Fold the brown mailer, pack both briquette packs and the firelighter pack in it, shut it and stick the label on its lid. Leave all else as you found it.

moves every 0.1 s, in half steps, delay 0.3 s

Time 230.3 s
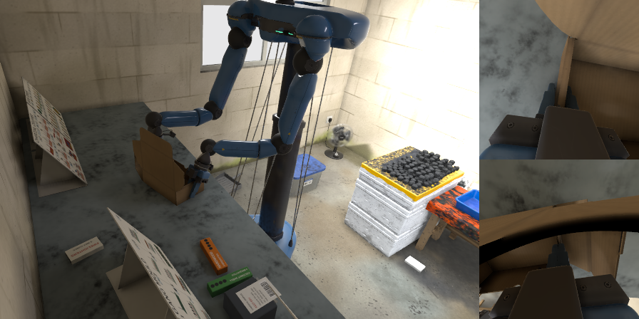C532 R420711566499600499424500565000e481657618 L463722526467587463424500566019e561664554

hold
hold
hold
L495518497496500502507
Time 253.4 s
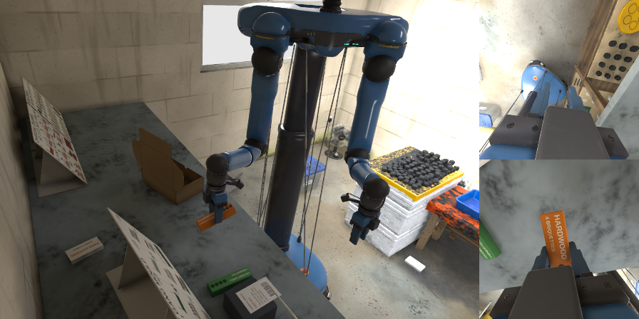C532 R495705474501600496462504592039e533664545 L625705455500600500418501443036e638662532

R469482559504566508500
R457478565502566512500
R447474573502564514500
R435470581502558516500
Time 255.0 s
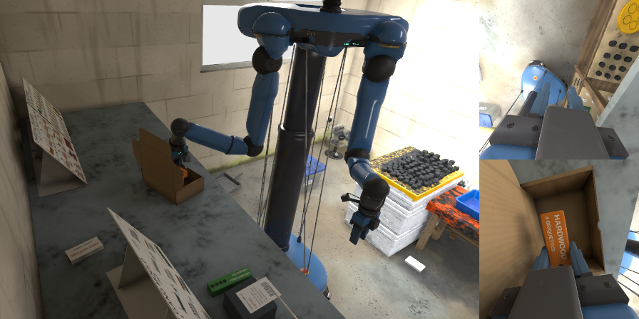C532 R441698541479596518567500574039e529664547 L625705455500600500418501443036e638662532

hold
R500498500500498500500
R498500500
R498520500
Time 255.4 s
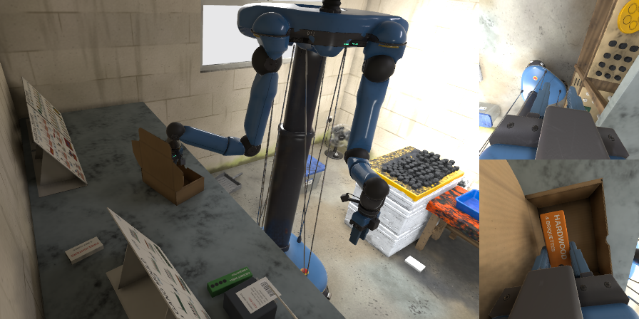C532 R437701543477595520566500575039e527664546 L625705455500600500418501443036e638662532

R500552500
R500572500
R500578500
R502568500
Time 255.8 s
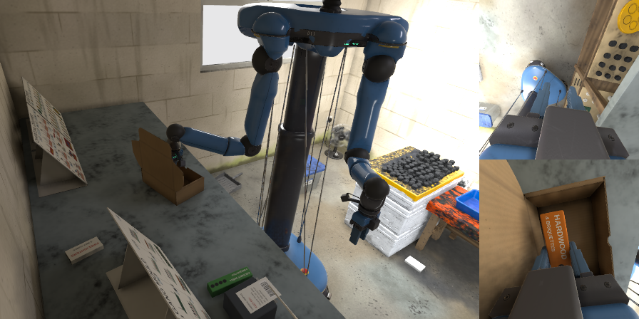C532 R437705543477595520566500576039e527664546 L625705455500600500418501443036e638662532

R502546500
R500524500500500500510
R500510500500500500508
hold
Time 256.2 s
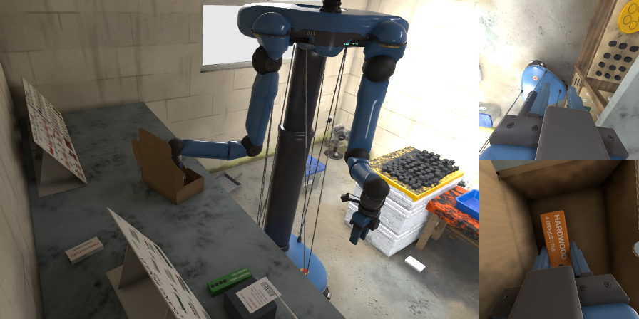C532 R437721543477595520565500576039e528664547 L625705455500600500418501443036e638662532

hold
R500488500
R500470500
R500452500
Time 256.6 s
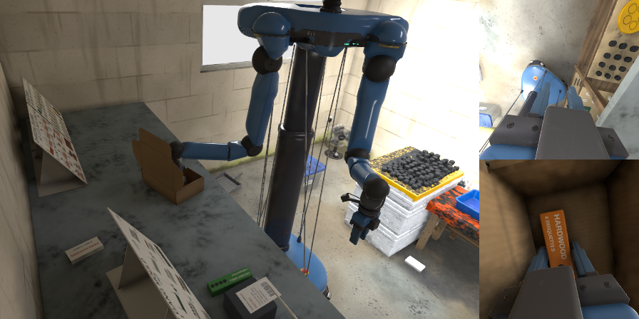C532 R437723543477595520566500576049e528664547 L625705455500600500418501443036e638662532

R502440500
R500434500
R500434500
R500450500
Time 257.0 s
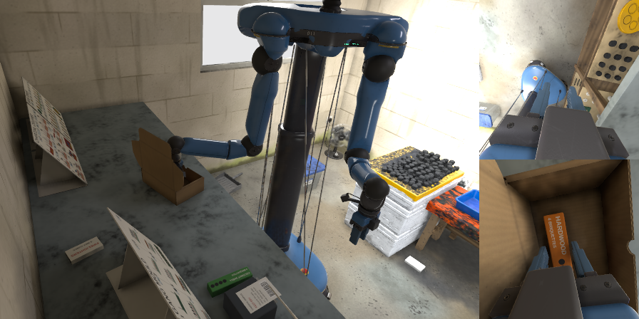C532 R437715543477595520565500576047e528664547 L625705455500600500418501443036e638662532

R500476500
hold
hold
hold
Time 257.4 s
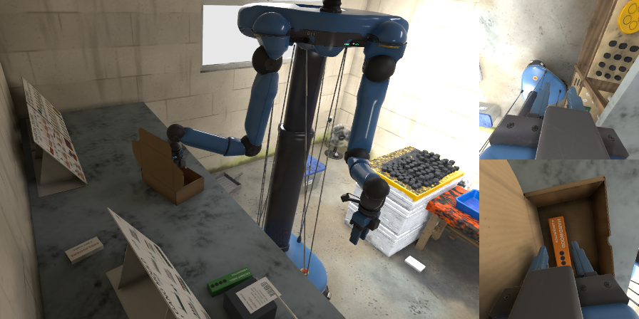C532 R437703543477595520565500576047e527664546 L625705455500600500418501443036e638662532

R540476481504474492518
R579452461510448484500
R587452446512438482500
R579460439510436484500
R569470433510434488500
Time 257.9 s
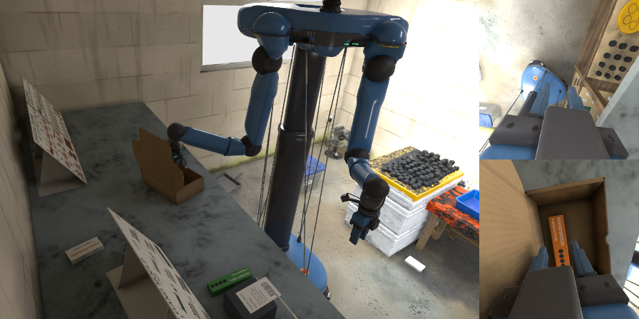C532 R440701541478596519559497581047e529664546 L625705455501600500418501443036e638662532

R561478427510434492500
R553486423510434494500
R549492421510434496500
R549496419510436496500
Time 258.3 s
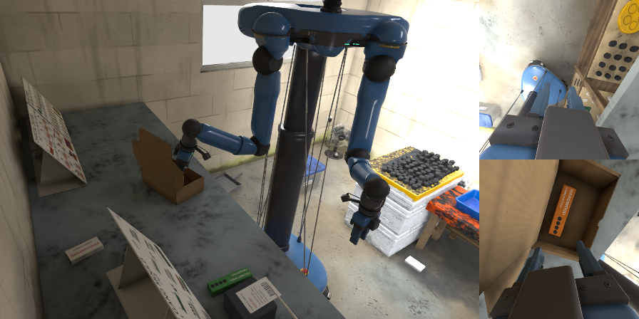C532 R457691528479596517514486598065e537664549 L626705455500600500418501443036e638662532

R549500419510436496500
R547502421512434496500
R547504421512434496500
R545508421512434498500
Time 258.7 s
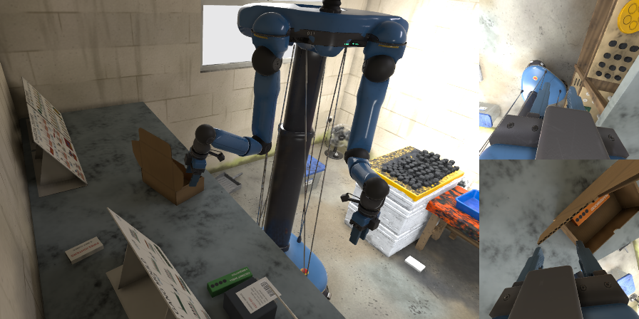C532 R468689510474596514465478591065e538664551 L625705455501600500418501443036e638662532

R543508423512434498500
R543510425514436498500
R543510425514436498500
R541508425514434498500
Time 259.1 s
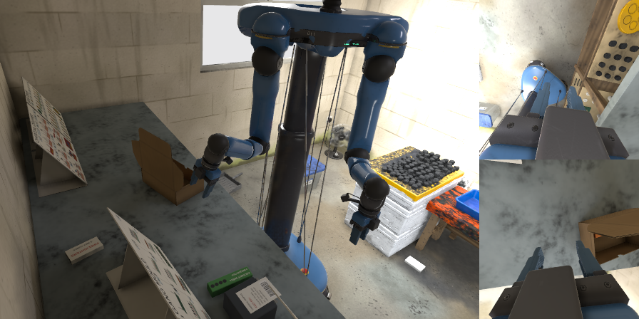C532 R479690493470595509426471560065e536664550 L625705455500600500418501443036e638662532

R539508425514434500500
R535508425514436500500
R533506427514436500500
R529506427514436502500
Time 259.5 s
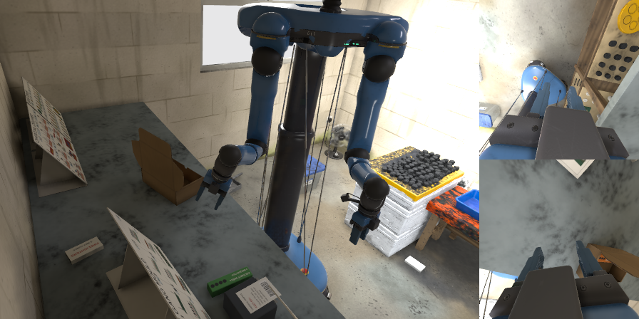C532 R488692476468595505406468514065e533664544 L625705455500600500418501443036e638662532

R527506428512436502500
R527504428514436502500
R527504428514436504500
R525504430514436504500
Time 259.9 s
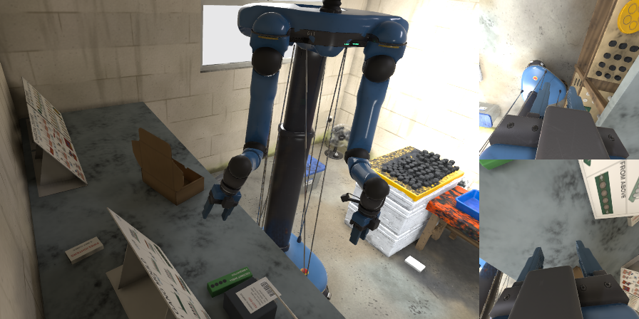C532 R495694460466594499412468464065e531663534 L625705455500600500418501443036e638662532

R525506430514436504500
R527506432514436504500
R529508433514436504500
R527510438514436502500
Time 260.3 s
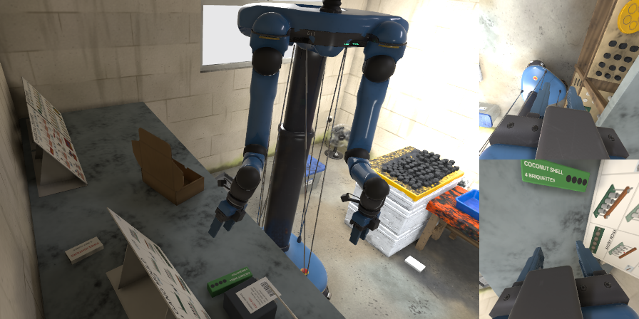C532 R501695444466594493442473423065e531661524 L625705455500600500418501443036e638662532

R527514442516436504500
R525522448516436504500
R521528454516436504500
R517538464514438504500
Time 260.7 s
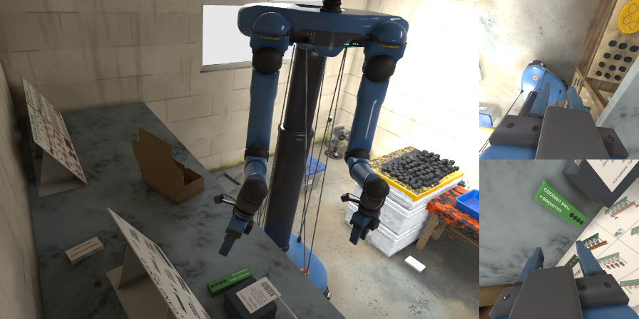C532 R507697429468594488486483402065e532658514 L625705455500600500418501443036e638662532

R514544474514442504500
R508528488508464502500
R502508498502488500500
hold
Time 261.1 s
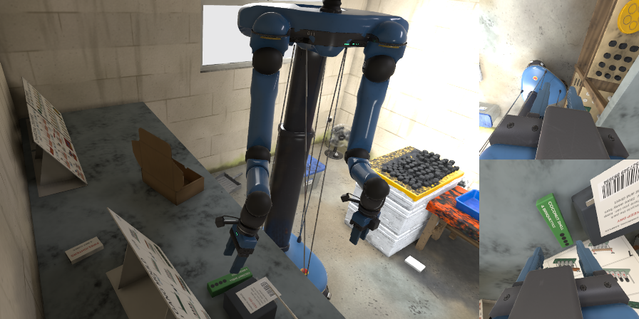C532 R511704418472595485534496406065e532655506 L625705455500600500418501443036e638662532

hold
R496546502500500500492
R494586500
R496578500
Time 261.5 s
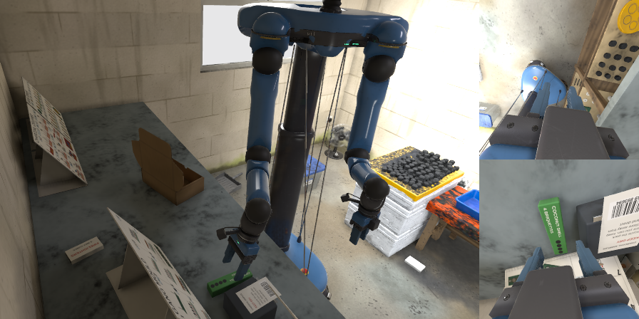C532 R512707417473595485549500413065e532654505 L625705455500600500418501443036e638662532

R498548500
R500522502
R500506502498500500460
R502500502500500500460
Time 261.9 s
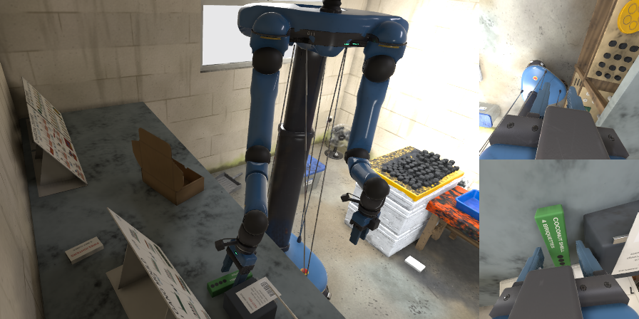C532 R512721417473595485549500413065e532653504 L625705455500600500418501443036e638662532

R500498500500500500460
R500502500500500500490
R500498500500500500490
R500482500500500500490
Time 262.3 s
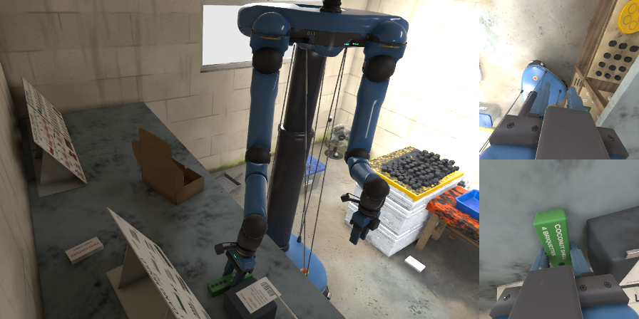C532 R512723417473595485549500413040e532653504 L625705455500600500418501443036e638662532

R500458500
R500428500
R500414500
R500442502
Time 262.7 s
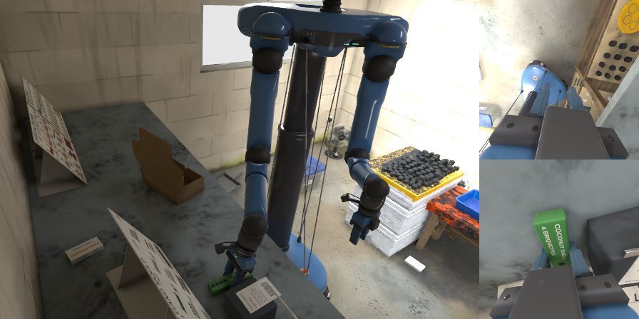C532 R512722417473595485549500413039e532654505 L625705455500600501418501443036e638662532

hold
hold
R500500498
hold
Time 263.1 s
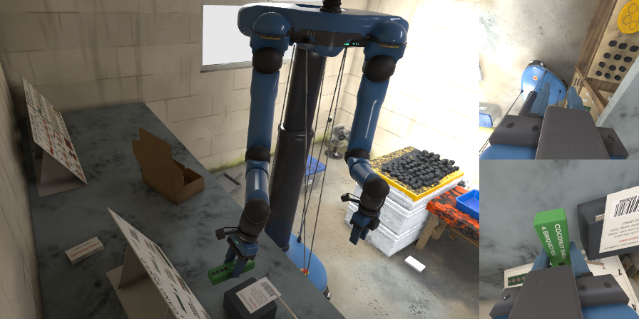C532 R512707417473595484549500413039e532654506 L625705455500600500418501443036e638662532

hold
R500496502
R500496500
hold
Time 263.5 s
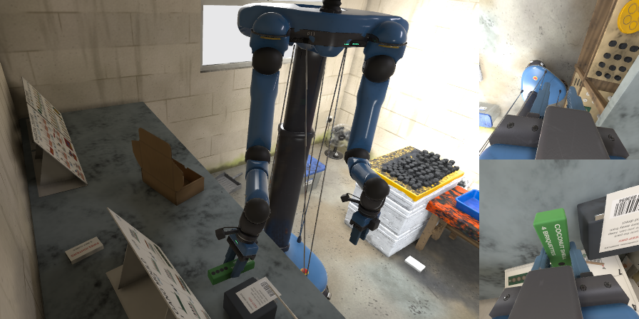C532 R512708417473595485549500413039e532654505 L625705455500600500418501443036e638662532

hold
hold
R487498552504516502500
R472496603510534504500
R466494623510540504500
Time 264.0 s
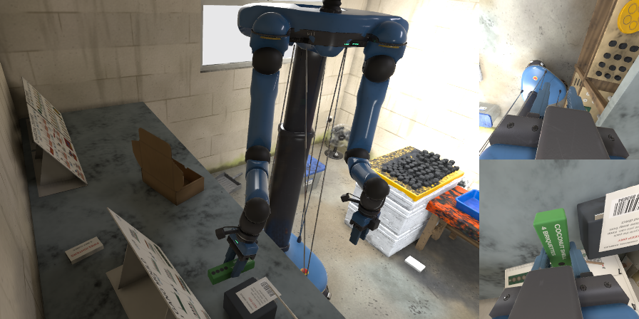C532 R512707417473595485549500413039e532654505 L625705455500600500418501443036e638662532

R466492623512538504500
R468494623512538504500
R468496619512540504500
R466498619510540504500
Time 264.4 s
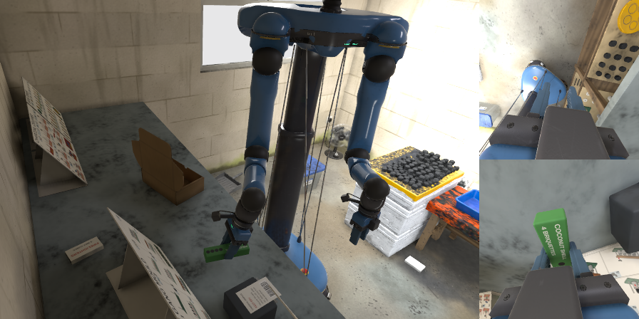C532 R506706437469595497528506404039e532659516 L625705455500600501418501443036e638662532

R466498619508540506500
R464498619506542508500
R460496617506542510500
R454494615506540510500
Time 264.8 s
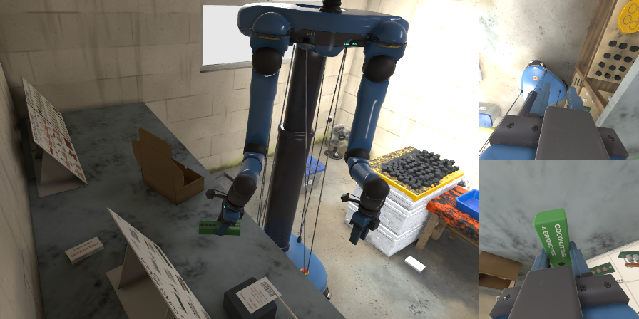C532 R499706464468594513499513401039e532663532 L625705455500600501418501443036e638662532

R448492611504536510500
R442488607504534510500
R438482603506530508500
R434476599506526504500
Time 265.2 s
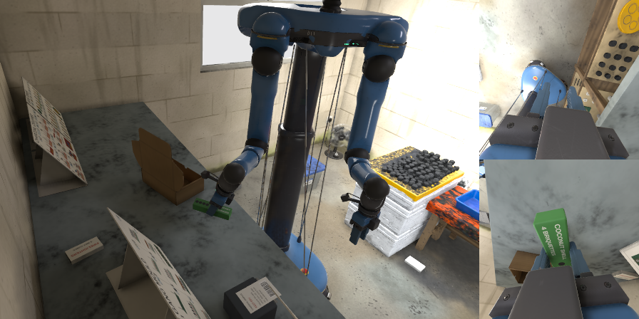C532 R490705489468591526468516406039e534664546 L625705455500600500418501443036e638662532

R432472595506522502500
R432470593504518500500
R434470593502514498500
R434472593498512496500
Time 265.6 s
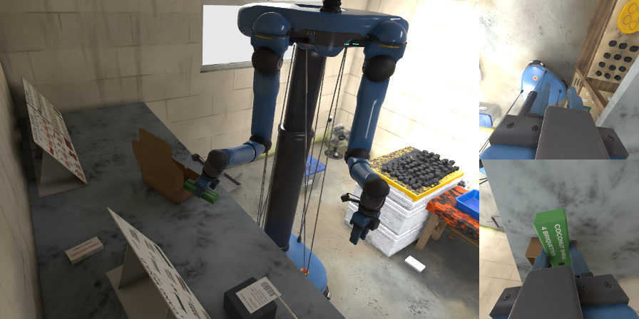C532 R476701511472589535449517416039e538664554 L625705455500600500418501443036e638662532

R436476595494512498500
R436484595490510500500
R438496593484508502500
R441524583476506506500
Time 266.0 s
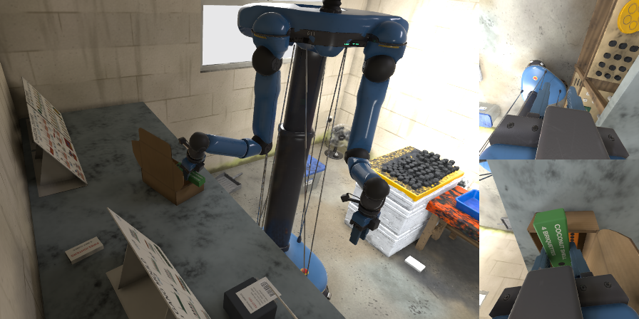C532 R461695531478590537440518422039e539664551 L625705455500600500418501443036e638662532

R449548567474506508500
R471536539484504506500
R490510512
R500500502
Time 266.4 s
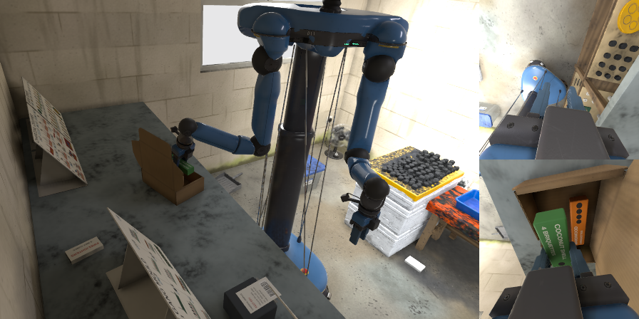C532 R448698550479595524435505424039e537664548 L625705455500600500418501443036e638662532

hold
R500504500
R500534500
R500566500
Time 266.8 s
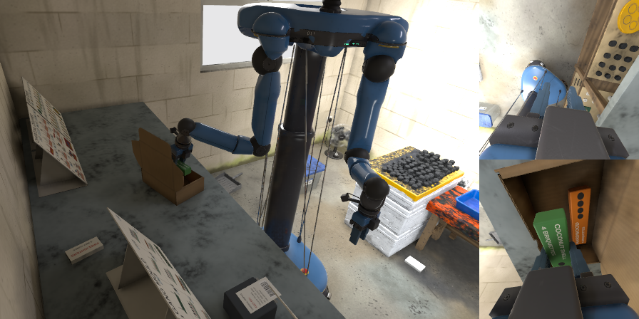C532 R446701554477595520435500424039e537664548 L625705455500600500418501443036e638662532

R500578500
R500576500
R500556500
R502534500500500500510
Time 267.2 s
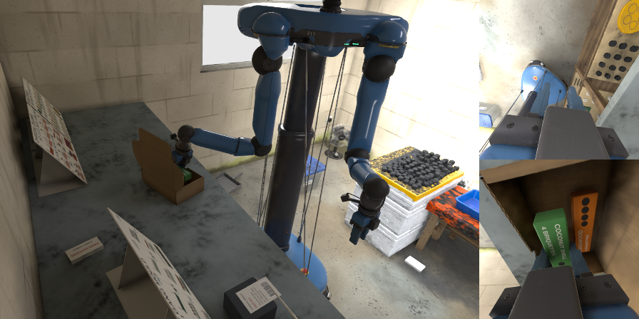C532 R446711554477595520434500424039e538664548 L625705455500600500418501443036e638662532

R502516500500500500508
hold
hold
hold
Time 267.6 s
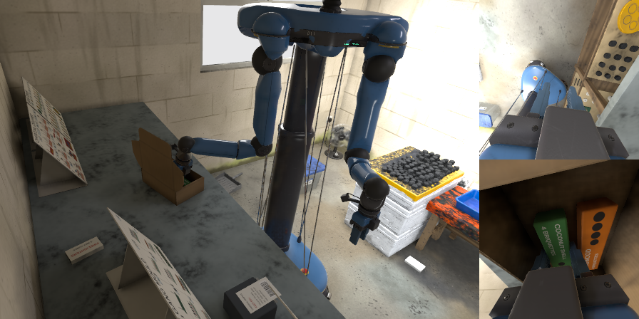C532 R446722553477595520434500425039e539664548 L625705455500600500418501443036e638662532

hold
R500496500
R500480500
R500462500
R500446500
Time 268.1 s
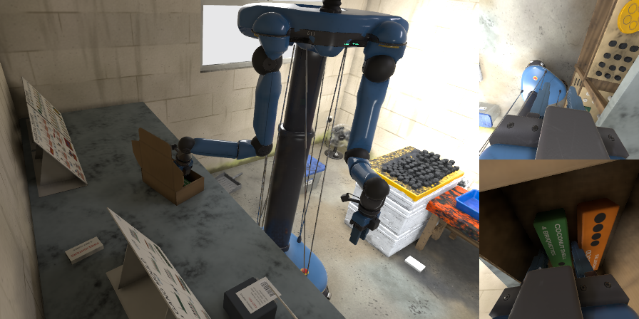C532 R446722553477595520434500424047e539664548 L625705455500600500418501443036e638662532

R500436500
R500434502
R500438502
R498462500
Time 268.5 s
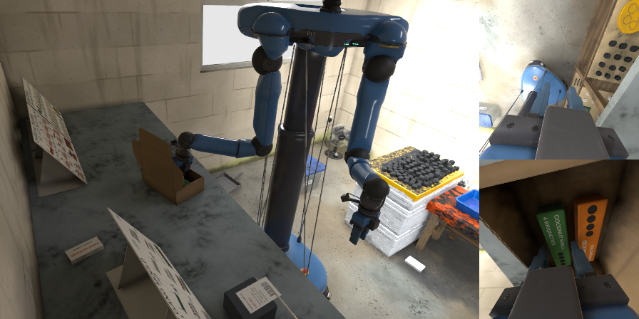C532 R446715553477595520435500424047e539664548 L625705455500600500418501443036e638662532

R498488500
hold
hold
hold
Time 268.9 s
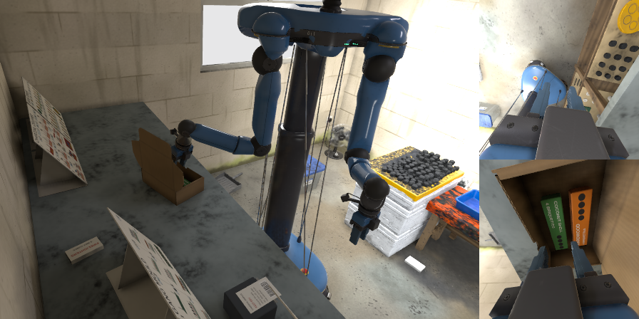C532 R446703554477595520435500424047e537664548 L625705455500600500418501443036e638662532

R508466484492524506500
R515434466482550512500
R521428452478558514500
R525432442476558514500
R529436435474558514500
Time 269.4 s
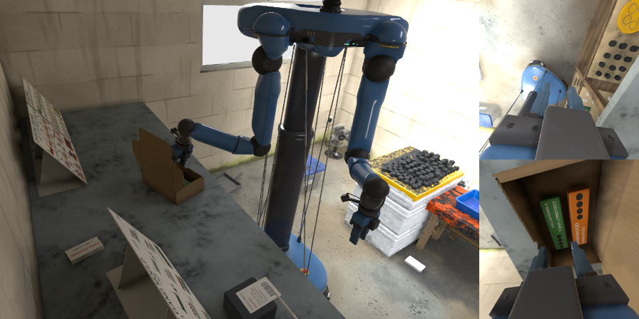C532 R446700552477595520429497430047e537664548 L625705455500600500418501443036e638662532

R529440431474558516500
R531444427472556518500
R531446423468552519500
R535450415464548519500
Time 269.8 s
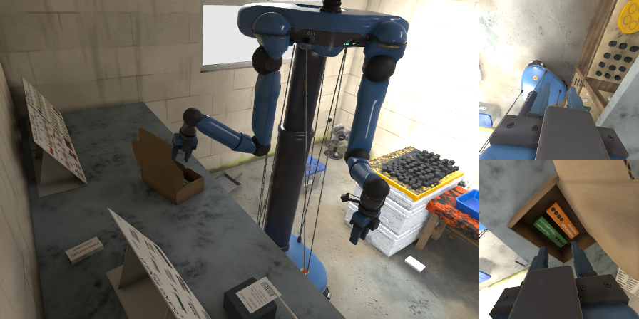C532 R452684540473595514408478469047e537664548 L625705455500600500418501443036e638662532

R540456405462546517500
R546468399460540509500
R554480395460532501500
R564494395462526493500
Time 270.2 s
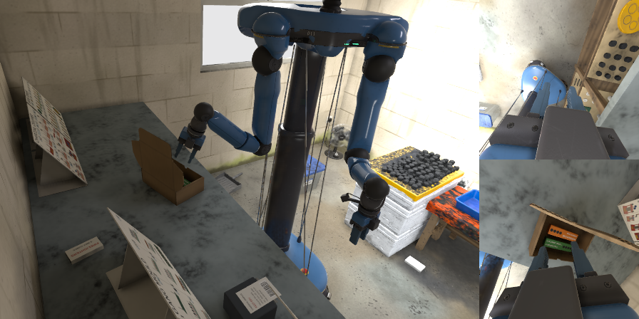C532 R459672523463593505408462514047e538664550 L625705455501600500418501443036e638662532

R574506401466522485500
R582516409468520477500
R588524412467518471500
R593530416469516467500
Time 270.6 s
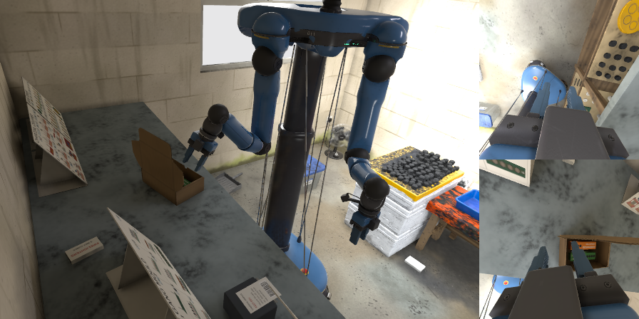C532 R471667500460591489417469547047e537664551 L625705455500600500418501443036e638662532

R587528424473514466500
R553518453484508478500
R520506484
R504500498498500498500
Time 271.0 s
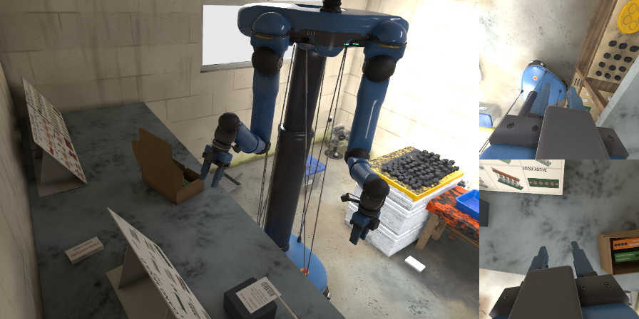C532 R489672481475593473423498563047e537664552 L625705455500600500418501443036e638662532

R500500500
hold
R500508500e500508502 L500508500e500508500
R500522500e500522502 L500522500e500522500
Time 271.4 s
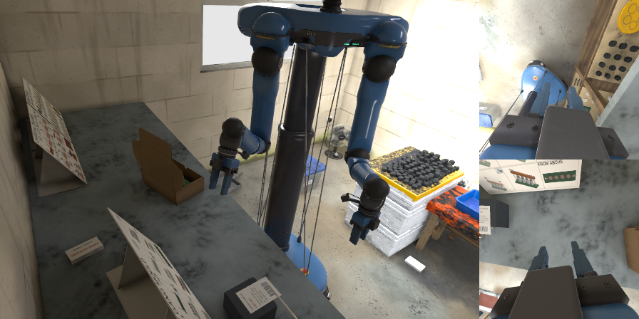C532 R496674475483593467425509566047e537664553 L625705455500600500418501443036e638662532

R500536500e502536502 L500536500e500536500
R500548500e502540504 L500548500e500542502
R500550500e504540506 L500550500e500542502
R500542500e502540502 L500542500e500540500
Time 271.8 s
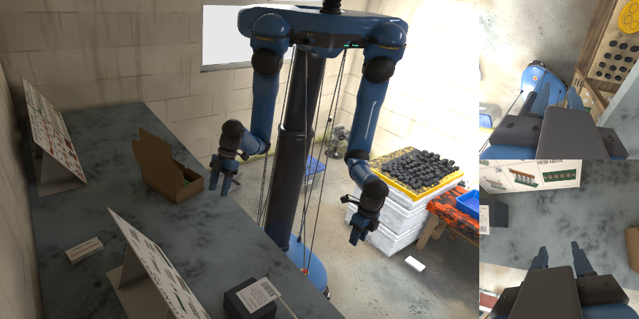C532 R496677475483593467425510566047e537666553 L625707455500600500418501443036e638664532

R500538500e500540500 L500538500e500540500
R500540500e500540502 L500540500e500540500
R500540500e500540502 L500540500e500540500
R500538500e500540500 L500538502e500540500
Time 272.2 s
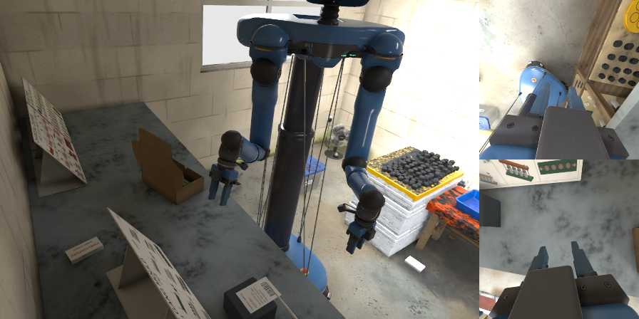C532 R496687475483593467425510566047e538675554 L625718455500600501418501443036e638673532

R500534500e500540498 L500534500e500540500
R500528502e498540494 L500528500e500540498
R500514502e496528494 L500514500e500528498
R500504500
